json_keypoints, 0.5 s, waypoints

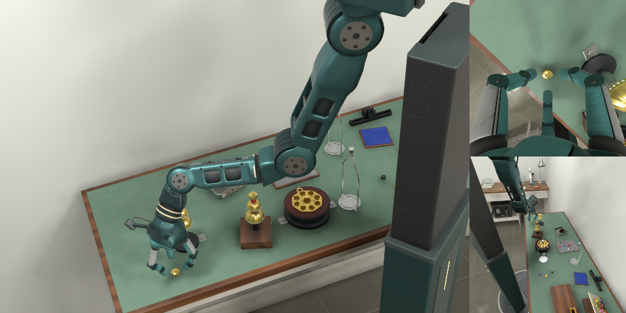R 407 276 864, 0 0 -100, -17 -98 0, 43, tips 0 -30 152, 26 15 153, -26 15 153. Base. Camera -452 1084 2179, 47 -60 -65, -82 -56 -8
{"arm": {"points": [406.7, 276.3, 983.7, 412.4, 307.3, 863.7, 401.3, 245.0, 863.8], "thumb": [0.0, -30.0, 152.4], "index": [25.8, 14.9, 152.8], "middle": [-25.9, 15.0, 152.5]}, "base": [0.0, 0.0, 0.000]}

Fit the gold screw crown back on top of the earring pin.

{"arm": {"points": [406.1, 276.7, 961.3, 410.3, 300.1, 841.3, 402.3, 252.9, 841.4], "thumb": [0.0, -21.8, 152.4], "index": [17.7, 10.1, 152.9], "middle": [-19.3, 10.4, 152.5]}}
